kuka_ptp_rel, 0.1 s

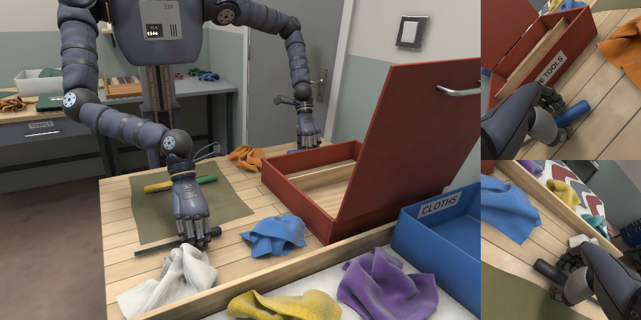R joints 40 10 -57 64 9 -58 53, 628 -57 819, 0 0 -100, 100 -2 0, 40, tips 15 19 124, 21 74 125, 4 74 125, -12 75 122, -28 77 109. L joints -41 74 -5 104 52 -13 11, 343 435 825, 0 0 -100, -96 29 0, 40, tips 15 -19 124, 21 -74 125, 4 -75 125, -12 -75 122, -28 -76 109. Torso joints 809. Base. Camera 1165 -195 1304, -81 37 -46, 41 91 1

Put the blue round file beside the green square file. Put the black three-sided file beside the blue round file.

L: PTP_REL {A1 0.36, A2 -0.16, A3 -0.38, A4 -0.17, A5 0.02, A6 0.03, A7 -0.18}
L: GRIP(39.9)
